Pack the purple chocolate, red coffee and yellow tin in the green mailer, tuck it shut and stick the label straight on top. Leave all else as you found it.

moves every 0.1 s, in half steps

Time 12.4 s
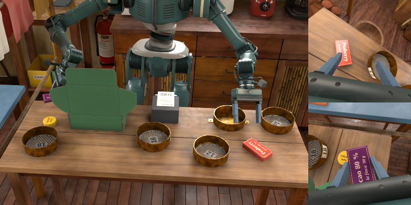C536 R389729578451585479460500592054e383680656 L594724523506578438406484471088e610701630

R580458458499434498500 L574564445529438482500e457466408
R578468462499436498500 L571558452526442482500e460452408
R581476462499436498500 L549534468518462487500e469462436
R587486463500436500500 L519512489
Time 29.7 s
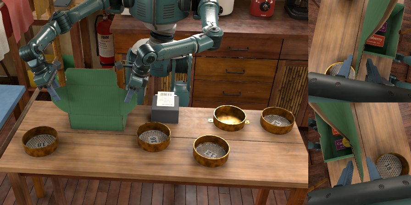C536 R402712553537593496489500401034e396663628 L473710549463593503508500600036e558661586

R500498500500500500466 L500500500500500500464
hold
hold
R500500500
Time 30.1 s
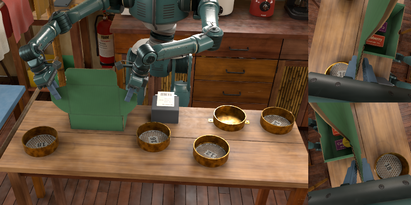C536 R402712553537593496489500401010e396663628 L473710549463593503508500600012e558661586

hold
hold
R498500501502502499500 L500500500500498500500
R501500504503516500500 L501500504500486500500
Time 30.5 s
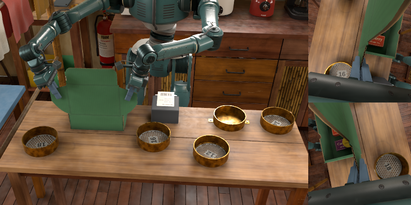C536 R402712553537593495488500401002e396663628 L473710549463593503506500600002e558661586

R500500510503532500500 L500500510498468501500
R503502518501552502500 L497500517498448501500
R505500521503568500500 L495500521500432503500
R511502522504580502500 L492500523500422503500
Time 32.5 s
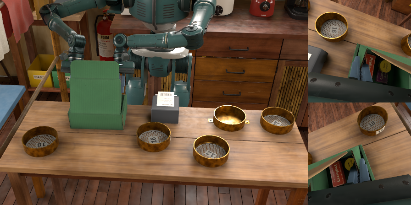C536 R414719572495581441402507519003e376668664 L465717569498579439400496499003e540662589

R501548526490494507500 L506544525470510502500
R499544520494494509500 L505542518471510501500e487514506
R498540514497494510500 L506538513477510499500e486502505
R497532507498496511500 L506530508486508498500e483492504
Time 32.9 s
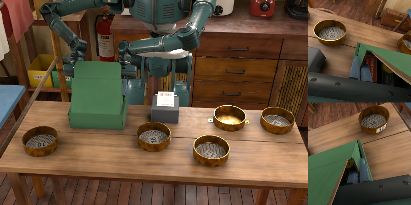C536 R414725576496575434401505512003e375669671 L466723573495562422400498505003e536664591

R500524503501498509500 L503524505494506499500e491490501
R499516498505500507500 L502516503500504500500
hold
hold
hold
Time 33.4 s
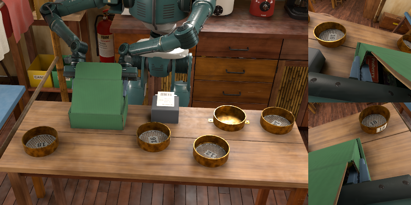C536 R414727577495574433401503510003e375669672 L466724573495559420400499506002e534662591

L501512502507502500540
L501510502507502500540
L500508500506502501540
L499502498504502502540
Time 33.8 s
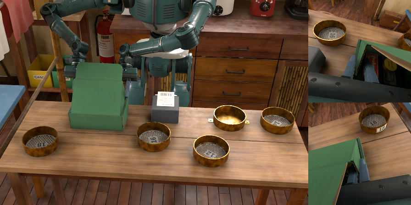C536 R414727576494574433401502511002e375670671 L466725573494561421400499506026e534663591

L500502500503502500540
L500502500500500500540
L499500498500500500540
L499500498500500500540
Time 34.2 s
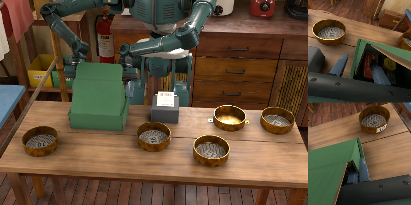C536 R414727576494574433401502511002e375670671 L466725573494561421400499507058e535663591

L500500497500500500540
L500502497500500500533
L500502500
hold
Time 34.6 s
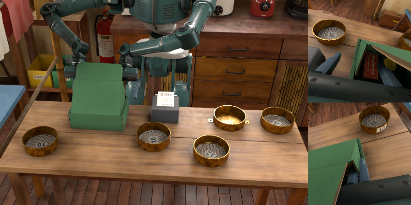C536 R414727576494574433401502511002e375670671 L466725573494561421400499507098e535662591

hold
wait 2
L500498503
L501484522
L503462552e480458502
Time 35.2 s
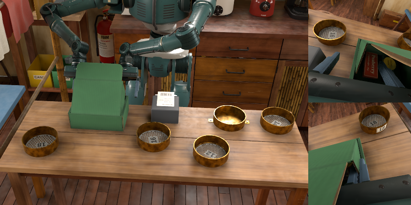C536 R414727576494574433401502511002e375670671 L467724575494561421400499507100e535662591

L521454568508494504500e489450498
L552460566524484513500e525454487
L578476548541470523500e576478473
L595490526555460530500e618500470
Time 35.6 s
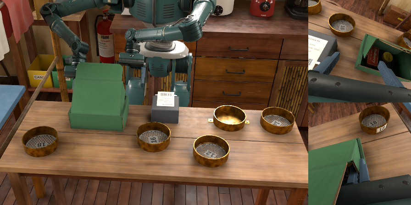C536 R414727576494574433401502511002e375669671 L473716587494569428400492500100e540653588

L583502507564454535500
L554504494568452538500
L527506486568452538500
L511504480565452537500
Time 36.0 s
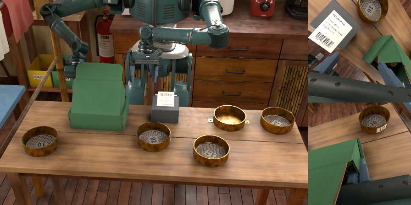C536 R414727576494574433401502511002e375670671 L488716588489595470414476455100e567660586

L504502478565452537500
L501500477565452537500
L499500474565452537500
L495498472565454537500
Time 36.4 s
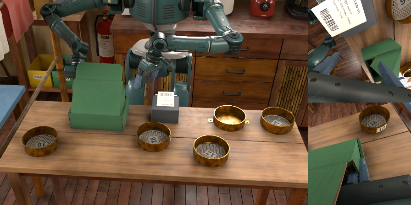C536 R414727576494574433401502511002e375670671 L489715583467594509443487419100e581669590

L490500465564454538500
L483504458564454538500
L475510451567452539500
L469512446565452537500
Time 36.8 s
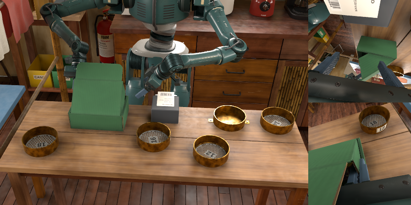C536 R414727576494574433401502511002e375670671 L487716576439574530470514406100e586681596

L466514441564452538500
L463514438564454538500
L461516434564454538500
L457514432564452538500
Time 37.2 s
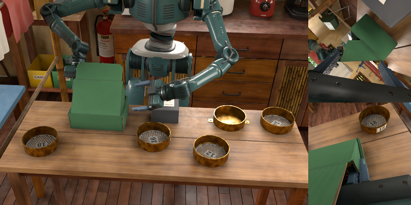C536 R414727576494574433401502511002e375670671 L479719561410532530494558419100e578693600

L441514444555458532500
L415514462541470523500
L395512486525482514500
L393510507
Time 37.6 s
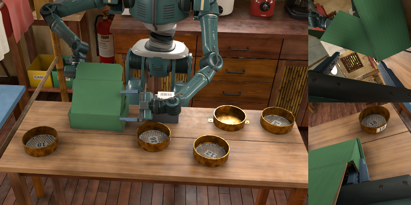C536 R414727576494574433401502511002e375670671 L463722553401507514497580440100e562700603

L420512522
L459518529
L488520528
L495516523
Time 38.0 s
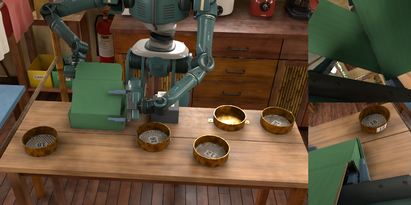C536 R414727576495575434401503511003e375670672 L453725556401506511498580440100e555702605

L495510518
hold
hold
R498508497503502505511
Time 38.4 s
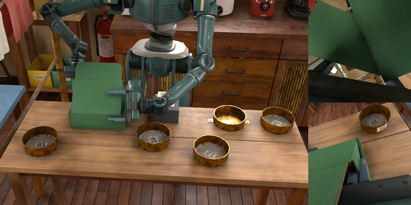C536 R414727576496575433401503510003e375669672 L453725557401506510499579439100e556702605

hold
hold
R499500498501502502500
R499486513
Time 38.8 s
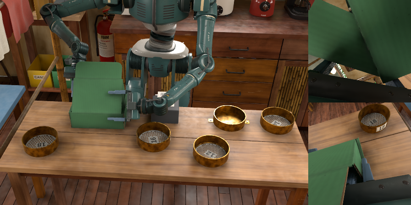C536 R414728576494575434401501511014e375670671 L453726558401506512498581441100e555702605

R503460535
R504438554
R506430560502498499500
R507426561501494494500
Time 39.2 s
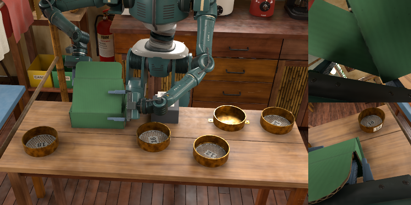C536 R415717586494576435401502511014e373663679 L453726558401506513498581441100e555702605

R506420564502486486500
R519414562502480479500
R540412553503476473500
R568428530504472470500
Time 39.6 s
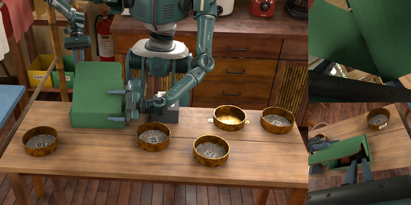C536 R419699598512576436401515500014e372650695 L453726558401506513498581441100e555702605

R593448503502470469500
R607466481502472469500
R612474472504474470500e493538417
R614476471504474470500
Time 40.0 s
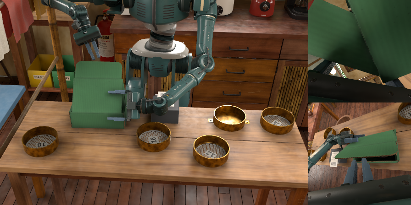C536 R440690596540572443409536481014e371654685 L453726558401507513498581441100e555702605

R614476474502474472500
R587484480501480477500
R542492490499490488500
R509498499
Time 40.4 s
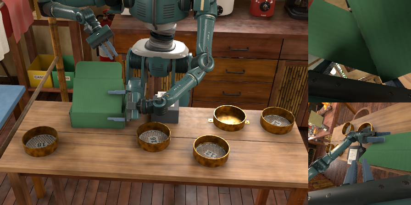C536 R458687592558565451419550469014e373661671 L453726558401506513498581441100e555702606

hold
hold
hold
R497506507500498500500
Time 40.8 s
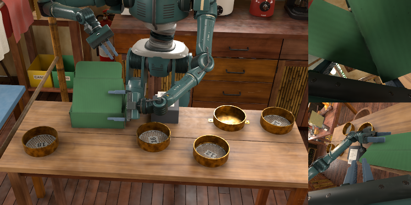C536 R458687592558564450419550469014e373661671 L453726558401506513498581441100e555702606

R495512511500494500500
R497520510
R498526504
R501524504
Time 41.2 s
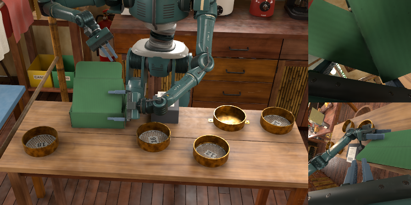C536 R457691594560564452420550467013e373661674 L453726558401506513498581441100e555702606

R501522504497500500500
R499526506
R500530507496500501500 L498502501
R499534506496502501500 L498502504
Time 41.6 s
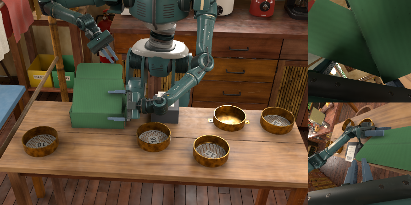C536 R457695596560562450420549465012e373661677 L453726558401507512498580440100e555702606

R498538504496502501500 L499502506
R498542504494502502500 L499502508
R498544504491502501500
R498544504491502501500
